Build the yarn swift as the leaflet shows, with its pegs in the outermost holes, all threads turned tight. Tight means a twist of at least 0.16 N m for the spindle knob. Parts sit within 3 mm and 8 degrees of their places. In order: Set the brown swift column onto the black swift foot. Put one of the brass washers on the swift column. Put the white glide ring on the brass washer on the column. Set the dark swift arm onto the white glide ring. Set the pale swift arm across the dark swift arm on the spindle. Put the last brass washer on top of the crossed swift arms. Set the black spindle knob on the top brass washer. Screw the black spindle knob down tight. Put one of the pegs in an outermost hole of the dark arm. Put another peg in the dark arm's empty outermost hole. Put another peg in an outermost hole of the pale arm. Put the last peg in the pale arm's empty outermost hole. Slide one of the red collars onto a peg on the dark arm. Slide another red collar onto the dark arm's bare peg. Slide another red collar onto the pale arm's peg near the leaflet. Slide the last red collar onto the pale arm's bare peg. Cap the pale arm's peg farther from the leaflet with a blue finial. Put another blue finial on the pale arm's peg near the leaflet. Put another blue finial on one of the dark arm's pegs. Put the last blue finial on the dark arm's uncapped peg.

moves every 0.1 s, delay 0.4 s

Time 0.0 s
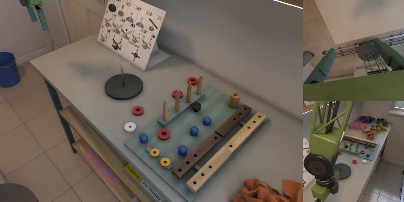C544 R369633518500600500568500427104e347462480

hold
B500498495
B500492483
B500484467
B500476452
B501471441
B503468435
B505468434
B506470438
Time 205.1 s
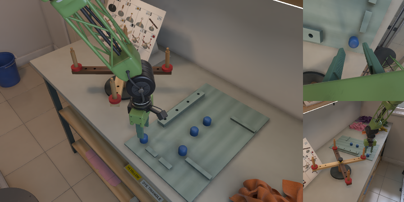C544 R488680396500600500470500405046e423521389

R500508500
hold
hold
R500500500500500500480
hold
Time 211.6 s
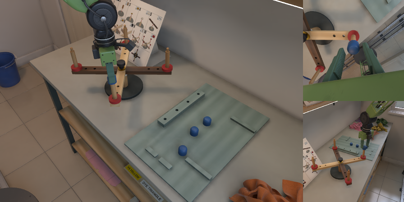C544 R462637425502600500520500402046e382492400

R541517474500512492500
R542520472500511493500
R542521472500511493500
R542521471499511492500
R542521471498511492500
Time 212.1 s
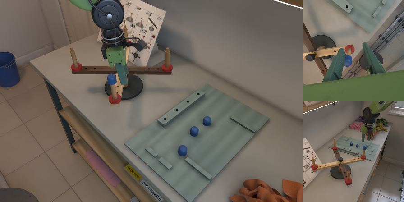C544 R476635416513599500501500400046e384493396

R542522472498510493500
R542522471498511493500
R541523471498512492500
R538526473498513492500
R533531476497512492500
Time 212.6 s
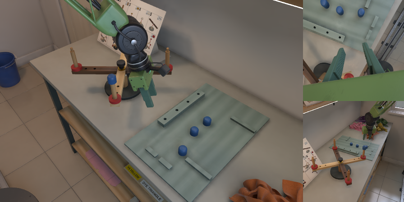C544 R499647400525597494479500402046e401503391

R528536480497511493500
R520537486497510494500
R512537491497508494500
R506531495498506495500
R503520498499504497500
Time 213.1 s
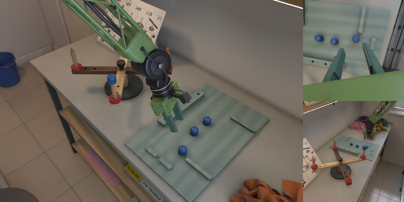C544 R520662385535592483458500409046e418516387

R500509499499502499500
hold
R500500500
hold
hold
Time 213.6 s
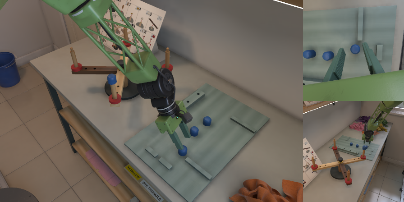C544 R525678381540588475447500415046e430529389

R500508500
R501516500
R501523500
R500524500
R500520500
R500513500
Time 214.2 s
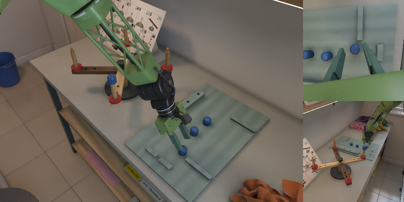C544 R525680381540588475447500415046e431530389

R499507500
hold
R500501500
hold
R500500500500500500481
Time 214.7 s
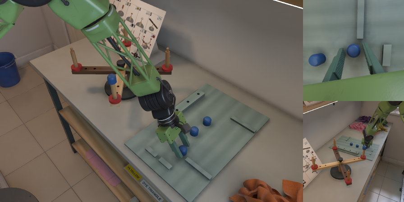C544 R525690381540588475447500415046e437537390

hold
hold
hold
hold
hold
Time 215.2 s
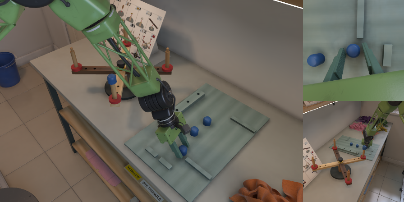C544 R525690381540588475447500415032e437537390

R500500500500500500494
hold
hold
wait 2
R500490501
R500479505500498500500
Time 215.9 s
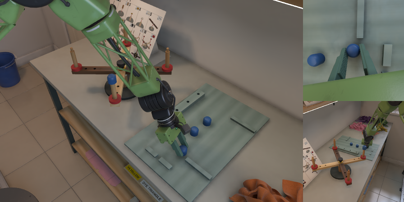C544 R525690381540588475447500415031e437537390

R499475518500495500500
R498477532500492500500
R496479544500491500500
R493481549500492500500
R490484551500492500500
R487483551500493500500
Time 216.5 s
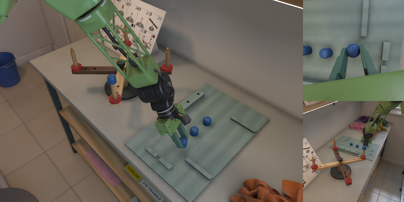C544 R525682387541588477451500413031e433533391

R484482550500494500500
R483483550500494500500
R483483548501494500500
R482483548501494501500
R481483549500491501500
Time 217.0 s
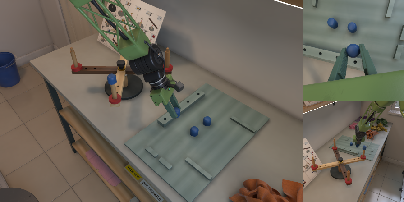C544 R518671417544588484466500406031e422524408

R480482550500488500500
R480483549500486500500
R480483549500486500500
R479483548501487500500
R478483548501488500500
